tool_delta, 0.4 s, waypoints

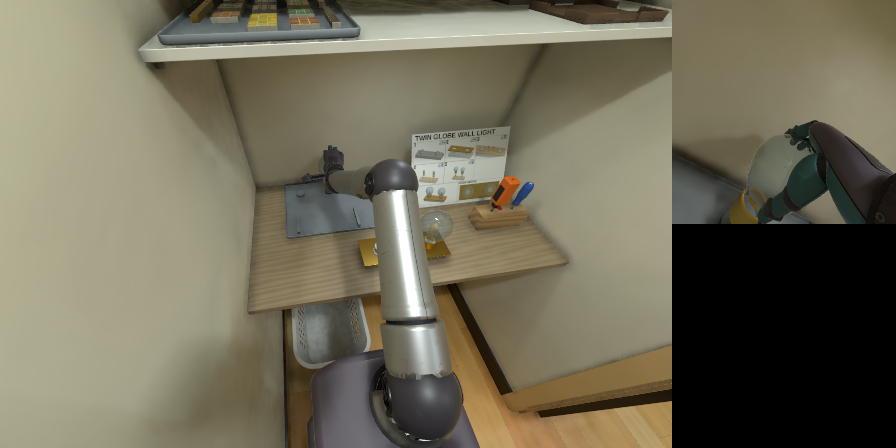R -31 616 854, -6 79 62, -7 -62 78, 96, tips 15 -14 122, 22 107 124, 4 102 126, -12 99 122, -28 97 106. Base. Camera 1613, 0 75 66, 100 0 0

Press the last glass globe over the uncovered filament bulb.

R454453392501482522492t499532504i499484505m500491501r500496501l500502499
